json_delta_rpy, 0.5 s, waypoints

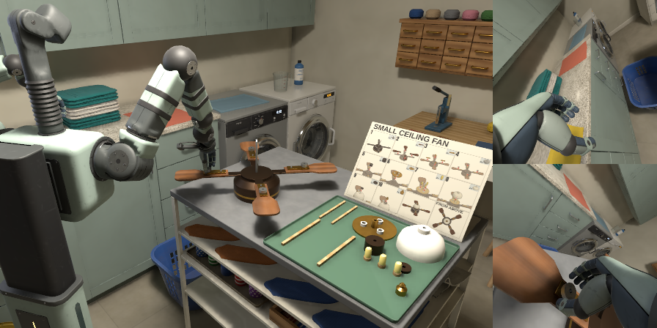R 463 -267 119, 0 0 -100, 97 24 0, 37, tips 13 14 104, 18 63 105, 3 63 105, -11 63 102. L 426 331 282, 0 0 -100, -99 -17 0, 48, tips 13 -9 104, 17 -70 106, 4 -70 105, -10 -71 103. Base. Camera -704 -768 712, 87 26 -42, 28 -96 -1

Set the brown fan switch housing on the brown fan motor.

{"right": {"position": {"x": 0.1, "y": 0.0, "z": 24.7}, "grip": 0.44, "thumb": {"thumb_x": -0.8, "thumb_y": 1.8, "thumb_z": 0.6}, "index": {"index_x": -0.4, "index_y": 0.3, "index_z": 0.1}, "middle": {"middle_x": 0.1, "middle_y": 0.3, "middle_z": 0.1}, "ring": {"ring_x": 0.0, "ring_y": 0.4, "ring_z": 0.0}}, "left": {"position": {"x": 0.0, "y": -0.2, "z": 0.1}, "thumb": {"thumb_x": -0.1, "thumb_y": 0.4, "thumb_z": -0.2}, "index": {"index_x": 0.7, "index_y": -0.5, "index_z": -0.8}, "middle": {"middle_x": -0.3, "middle_y": -0.5, "middle_z": 0.5}, "ring": {"ring_x": 0.0, "ring_y": -0.1, "ring_z": 0.0}}, "base": {"forward": 0.0, "left": -0.1, "turn_left": 0.0}}
